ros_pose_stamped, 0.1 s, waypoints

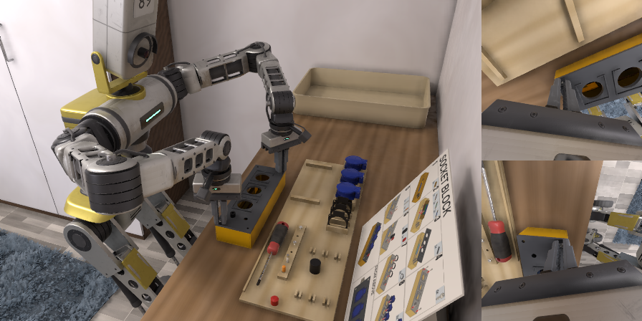R 340 -119 69, 0 0 -100, -96 -27 0, 8. L 424 158 69, 0 0 -100, -64 -77 0, 7. Base. Camera 675 -836 707, -31 80 -51, 94 34 -4
right_pose: {position: {x: 0.3404, y: -0.1189, z: 0.0694}, orientation: {x: -0.798, y: 0.602, z: 0.000, w: 0.000}}
right_gripper: {position: 0.0076}
left_pose: {position: {x: 0.4242, y: 0.1581, z: 0.0693}, orientation: {x: 0.941, y: -0.339, z: 0.001, w: 0.001}}
left_gripper: {position: 0.0068}
base: {forward: 0.0000, left: 0.0000, turn_left: 0.000}

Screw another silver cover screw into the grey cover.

right_pose: {position: {x: 0.3406, y: -0.1185, z: 0.0697}, orientation: {x: -0.794, y: 0.608, z: 0.000, w: 0.001}}
right_gripper: {position: 0.0156}
left_pose: {position: {x: 0.4239, y: 0.1568, z: 0.0700}, orientation: {x: 0.938, y: -0.346, z: 0.001, w: 0.002}}
left_gripper: {position: 0.0158}
